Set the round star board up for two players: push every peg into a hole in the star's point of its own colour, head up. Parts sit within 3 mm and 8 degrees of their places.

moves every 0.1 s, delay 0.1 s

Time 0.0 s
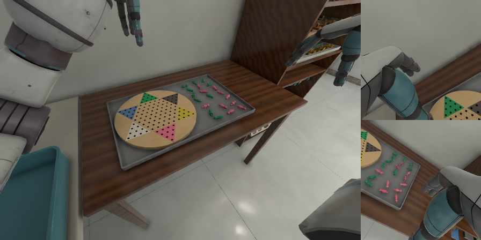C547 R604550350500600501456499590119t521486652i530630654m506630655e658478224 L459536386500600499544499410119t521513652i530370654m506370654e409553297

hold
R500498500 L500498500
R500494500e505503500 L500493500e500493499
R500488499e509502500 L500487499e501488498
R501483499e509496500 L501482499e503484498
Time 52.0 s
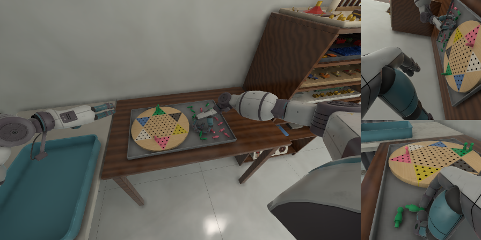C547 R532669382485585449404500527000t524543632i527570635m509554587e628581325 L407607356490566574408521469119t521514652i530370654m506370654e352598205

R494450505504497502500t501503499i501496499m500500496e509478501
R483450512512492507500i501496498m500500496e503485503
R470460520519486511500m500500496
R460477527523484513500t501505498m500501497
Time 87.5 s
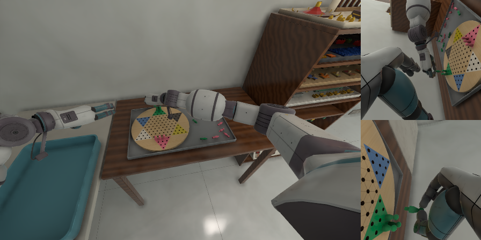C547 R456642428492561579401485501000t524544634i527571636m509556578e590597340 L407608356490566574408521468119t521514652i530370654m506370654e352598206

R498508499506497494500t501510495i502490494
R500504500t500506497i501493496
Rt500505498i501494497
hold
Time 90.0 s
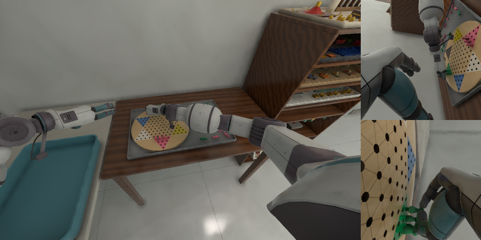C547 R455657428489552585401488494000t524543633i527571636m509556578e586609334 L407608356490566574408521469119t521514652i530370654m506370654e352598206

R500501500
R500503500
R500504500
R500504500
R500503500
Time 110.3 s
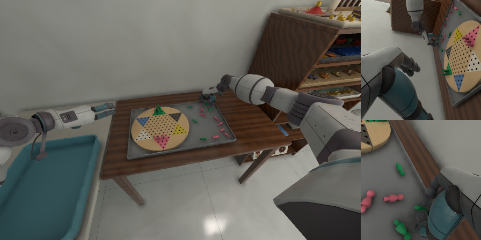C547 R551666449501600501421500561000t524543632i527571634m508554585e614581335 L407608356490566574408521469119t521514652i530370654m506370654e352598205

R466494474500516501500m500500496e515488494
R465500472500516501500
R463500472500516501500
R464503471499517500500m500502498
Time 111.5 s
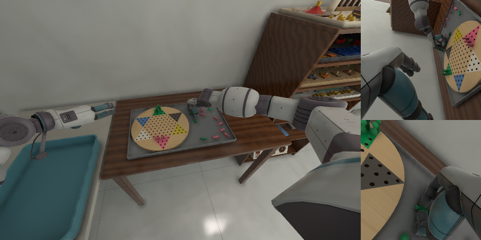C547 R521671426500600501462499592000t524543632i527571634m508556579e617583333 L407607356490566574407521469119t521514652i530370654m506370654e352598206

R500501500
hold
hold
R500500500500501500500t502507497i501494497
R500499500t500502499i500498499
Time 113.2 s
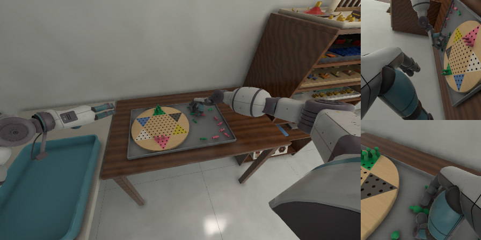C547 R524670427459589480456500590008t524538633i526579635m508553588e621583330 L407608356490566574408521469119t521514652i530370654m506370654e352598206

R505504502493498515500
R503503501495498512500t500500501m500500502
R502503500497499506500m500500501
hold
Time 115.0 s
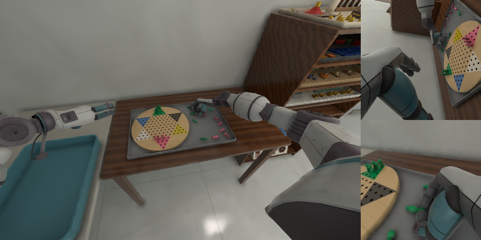C547 R525671428443577470453499588000t525542632i527570634m509554590e617594327 L407608356490566574408521469119t521514652i530370654m506370654e352598206

R500488499m500500496
R499472500t501507498i501493497m500500496e512482502
R499455500t501504499i500495498m500500496e517473502
R494444499504499499500t501503499i500496498m500500496e519470501
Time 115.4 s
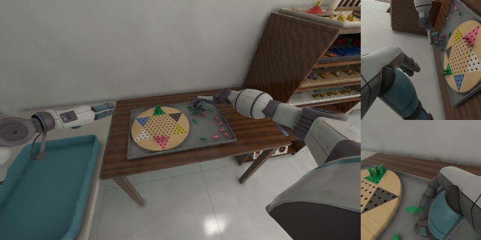C547 R525663428444577470453499588000t524544632i528570635m509554585e620590327 L407607356490566574408521469119t521514652i530370654m506370654e352598205

R486441498511497497500t501504498i500495497m500500496e517469500
R475452496517495494500t501506497i501494496
R464469495522494491500t501507497i501493496m500501498
R457484494523494489500t501506497i501494497m500501498
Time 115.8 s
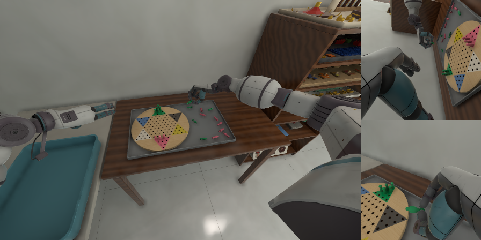C547 R519643428448583481449488585000t525543633i527570635m509554581e626578328 L406607356490566575407521469119t521514652i530370654m506370654e352598206

R458491495522495489500t501503499i501496499m500502498e491487513
R462495495519496489500t501504498i501496498
R463499494518496489500
R463499494518496488500
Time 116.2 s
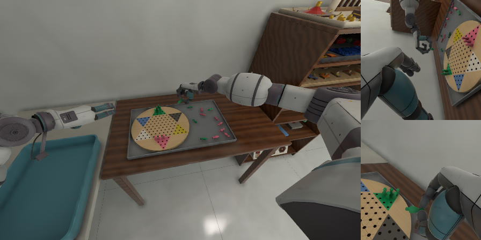C547 R501638426466594508438472574000t525543633i527570635m509556578e623573332 L407607356490566574408521469119t521514652i530370654m506370654e352598205

R459499494519495486500t501505498i501495498e474528507
R449498494522495481500t501506498i501494497e461539509
R441500492525495476500t501507497i501493496
R436499492525495472500t501508497i501492496
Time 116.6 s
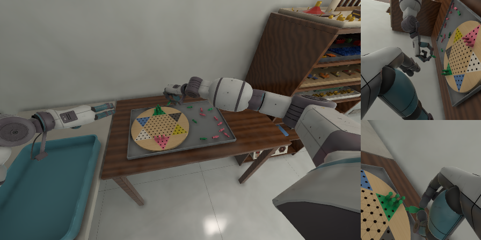C547 R481638424487593534426468559000t525543633i528570635m509556578e611584336 L406607356490566574407521468119t521514652i530370654m506370654e352598206

R437499491524495470500t501509496i501491495
R444502492523495467500
R456506493519496468500t502511495i502490495e434502518
R473509495513498477500e453499511
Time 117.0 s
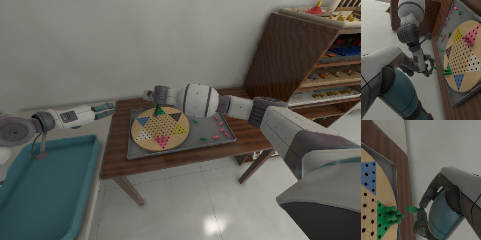C547 R458637423521575563411488545000t525543633i527570635m509556578e584592345 L407607356490566574408521468119t521514652i530370654m506370654e352598206

R488510498507499486500
R498508499t501509497i501492496
R500504500t501505498i501495498
hold
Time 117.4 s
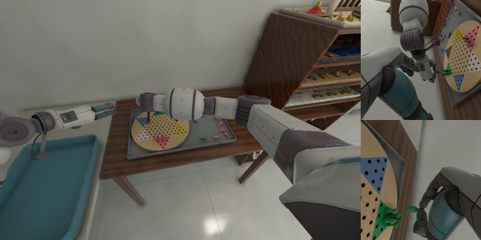C547 R454640422533564570410499543000t525543633i527570636m509556578e570592348 L407608356490566574408521469119t521514652i530370654m506370654e352598205

hold
hold
hold
hold
hold
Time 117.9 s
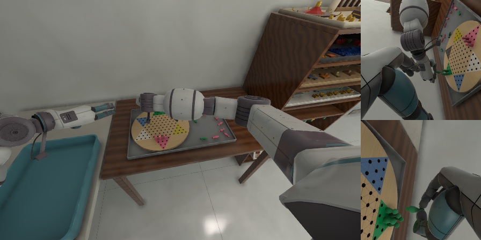C547 R454641422533564570410499543000t525543633i527570636m509556578e570593348 L407608356490566574408521469119t521514652i530370654m506370654e352598206

R501511499502500500500
R501521499503500500500
R501526499
R500522500
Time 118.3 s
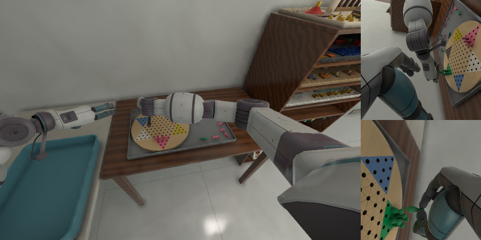C547 R454646422533562571410499543000t525543633i527570636m509556578e570595347 L407608356490566574408521469119t521514652i530370654m506370654e352598206

R500523500
R500522500501500500500
R499514499e499504498
R500507499
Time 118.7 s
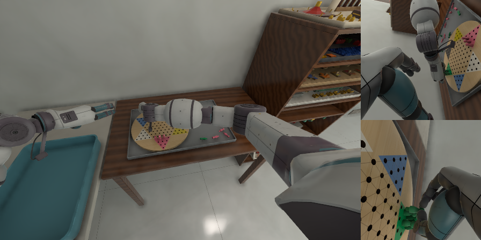C547 R454654422533562571410498543000t525543633i527570636m509556578e568600344 L407607356490566574408521469119t521514652i530370654m506370654e352598206

hold
hold
hold
R499501500
R499502500
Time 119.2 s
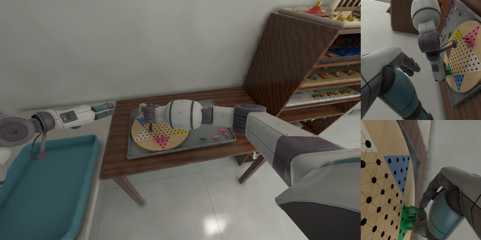C547 R454656422533561572410498543000t525543633i527570636m509556578e568600344 L407607356490566574408521469119t521514652i530370654m506370654e352598206

R499503500
R500503500
R500503500
R500502500
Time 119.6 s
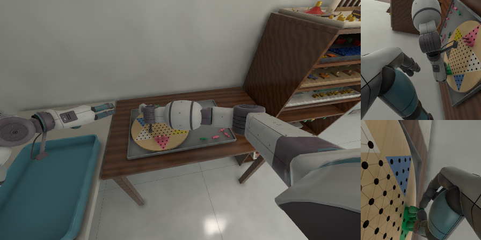C547 R454657422533562572410498543000t525543633i527570636m509556578e568600344 L407607356490566574408521469119t521514652i530370654m506370654e352598206

hold
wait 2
R500502500
R500505501
R500505501
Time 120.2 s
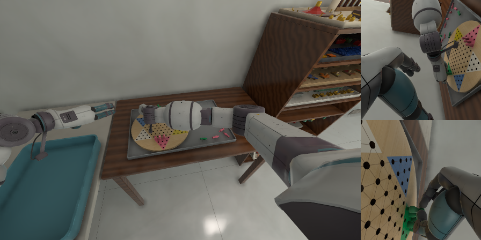C547 R454658422533562572410498543000t525543633i527570636m509556578e568601344 L407607356490566574408521469119t521514652i530370654m506370654e352598206

R501504501
hold
R500501500
hold
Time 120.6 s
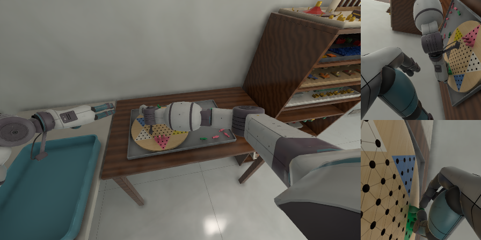C547 R454660422533562572410498543000t525543633i527570636m509556578e567602343 L407607356490566574408521469119t521514652i530370654m506370654e352598206

hold
Rt501503499i500496498
Rt500501499i500499499
R500501500t500499500i500501500
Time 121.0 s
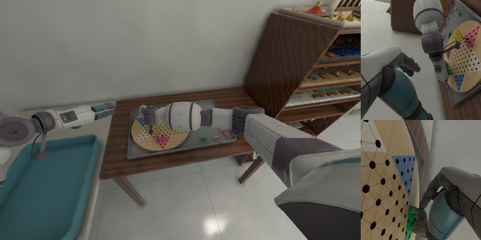C547 R454660422533562572410498543000t525543633i527570636m509556578e567602343 L407607356490566574408521469119t521514652i530370654m506370654e352598206

hold
Rt500499500i500501500
Rt500499500i500502500m500500501
Rt500495500i499506500m500499506
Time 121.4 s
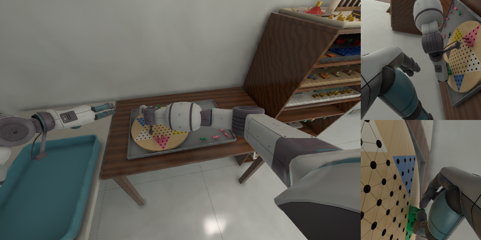C547 R454660422533562572410498543001t525542633i527571636m509556578e567602343 L407607356490566574408521469119t521514652i530370654m506370654e352598206

Rt500494500i499507500m500500507
Rt499496500m500500507
Rm500500507
Rt500501500m500499506
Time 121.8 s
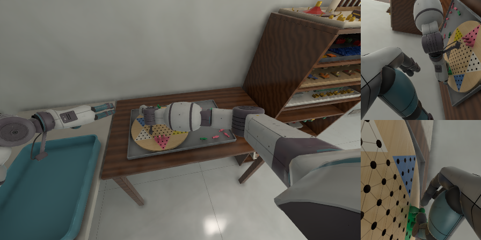C547 R454660422533562572410498543010t525537633i526578636m509556585e567602343 L407607356490566574408521469119t521514652i530370654m506370654e352598206

Rt500501500m500499505
R500499500
R500498500m500500502
R500497500
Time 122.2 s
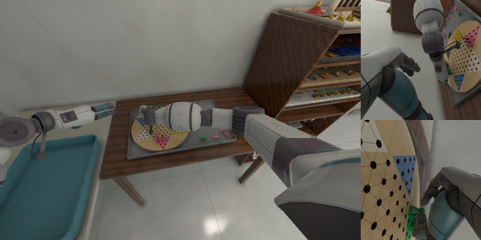C547 R454660422533562572410498543009t524538633i526579636m509554592e567602343 L407607356490566574408521469119t521514652i530370654m506370654e352598206

R501491497500500501500
R505485495498500503500
R526483500493502512500e537490498
R548486509488504521500e562487492
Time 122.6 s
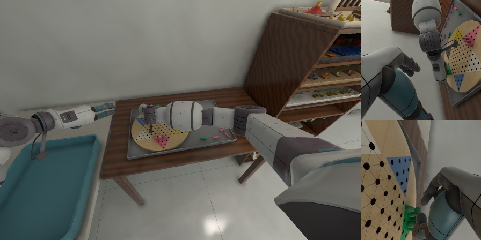C547 R455656421532563571410497543009t524538633i526579636m509554593e570601343 L407607356490566574408521469119t521514652i530370654m506370654e352598205

R563491515485504524500e571486487
R566498516485504522500e568484484
R566500517486504519500e561481483
R564501516485504518500e555477483
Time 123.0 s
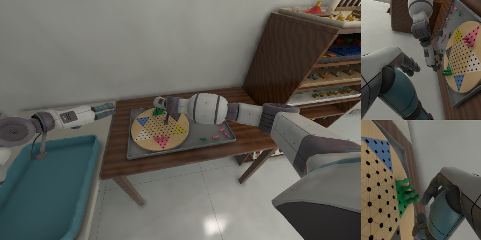C547 R477653425513582556417478551009t524538633i526579636m509554593e596595339 L407607356490566574407521469119t521514652i530370654m506370654e351598205

R564501516485505518500e549474484
R564501516484505517500
R560501515485505515500
R555501513486505513500
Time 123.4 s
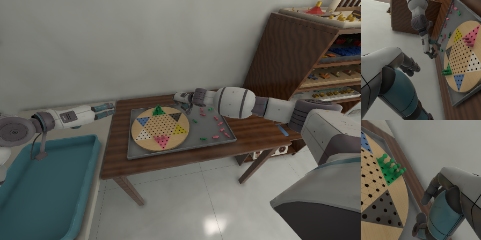C547 R503653431494593537427470562009t524538633i526579636m509554593e618584332 L407607356490566574408522469119t521514652i530370654m506370654e352598206

R548502510487504511500
R542500510488504509500
R538500509489504508500
R538500508490504508500e511498492
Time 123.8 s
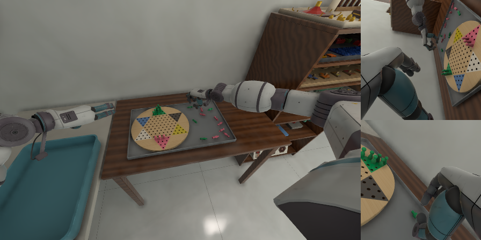C547 R523654434479596520436471571009t524538633i526579636m509554593e627573329 L407607356490566574408521469119t521514652i530370654m506370654e352598206

R539501507489504508500e511511487
R547503508486505509500
R555502511483506510500
R560505513479508512500
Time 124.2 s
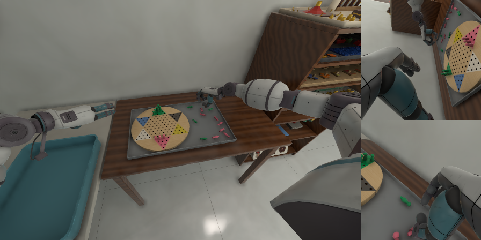C547 R541654437469595506445477580009t524538633i526579636m509554593e632574324 L407607356490566574408521469119t521514652i530370654m506370654e352598206

R559511513474510513500
R543517509478509510500
R520521504488505505500
R504517500495502501500
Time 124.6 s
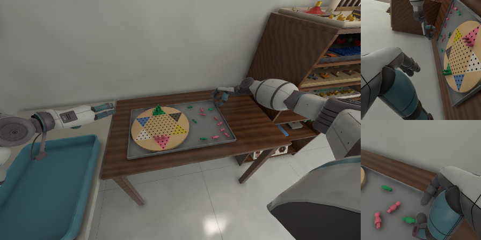C547 R564658441452586481458496591009t524538633i526579636m509554593e629580324 L407607356490566574407521469119t521514652i530370654m506370654e352598205

hold
R500500500
hold
hold
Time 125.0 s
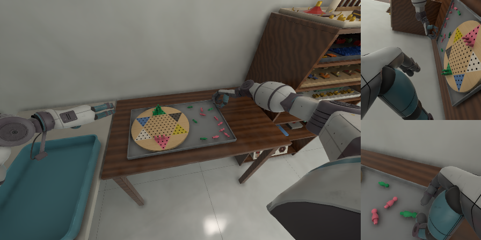C547 R565662441450584478459499591009t524538633i526579636m509554593e627582325 L407607356490566574408521469119t521514652i530370654m506370654e352598206

hold
R490508497
R481516494501501500500e497504500
R485519495
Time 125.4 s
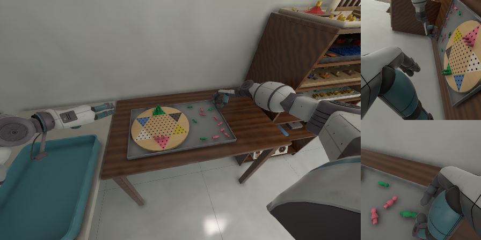C547 R565662441451584479460500591009t524538633i526579636m509554593e627583325 L407607356490566574408521469119t521514652i530370654m506370654e352598205

R495514499
R500512499
R500508500
R500504501
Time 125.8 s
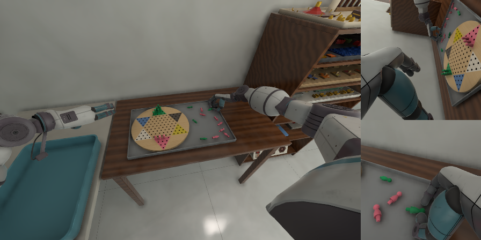C547 R560670439450584479460499592009t524538633i526579636m509554593e625586326 L407608356490566574408521469119t521514652i530370654m506370654e352598206

R500502500
hold
hold
Rt499501501i500498500
R499502500t499504501i500495500
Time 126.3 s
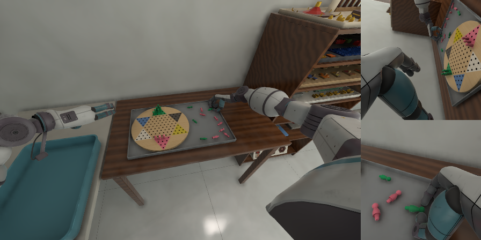C547 R560671440450584480460499592008t525538633i526579636m509554593e624586326 L407608356490566574408521469119t521514652i530370654m506370654e352598206

Ri501495500
Ri501494500
Rt500503500i501494500
Rt499503500i500495500
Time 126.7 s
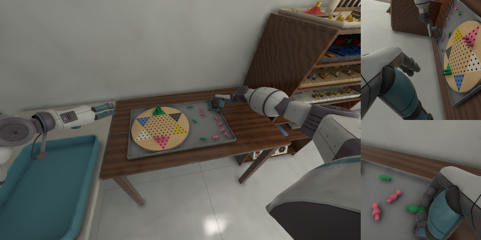C547 R560671440450584480460499592002t525541633i527573636m509554593e624586326 L407608356490566574408521469119t521514652i530370654m506370654e352598206

Rt499500499i500498499
Rt500504498i501495497m500500497
Rt500507496i502492495m500499496
Rt501509496i502491495
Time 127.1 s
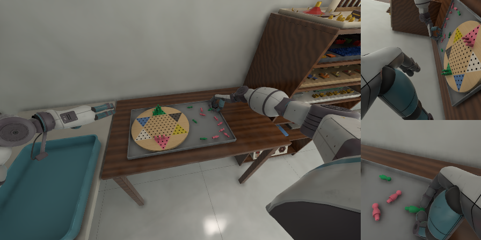C547 R560671440450584480460499592000t525541633i527570635m509554591e624586326 L407608356490566574408521469119t521514652i530370654m506370654e352598206

R500500500t500510496i501490495m500500496
R500491500m500500496
R500479501t500508497i501492496m500500496
R497462500502497500500t501505499i501495498m500500496
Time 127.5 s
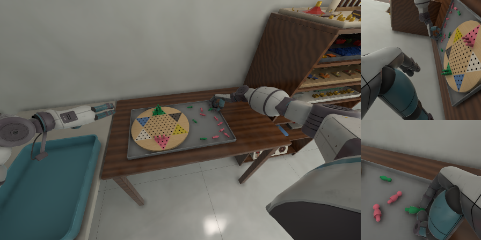C547 R560669439450584480460499592000t524542632i527569635m509554586e625586325 L407608356490566574408521469119t521514652i530370654m506370654e352598205

R492450499504493499500t501504499i501496498m500500496e513476500
R480452498511483497500t501505498m500500496e505481504
R466462497518473495500t501506497i501495497m500500496
R453478495522468495500t501508497i501494497m500501497
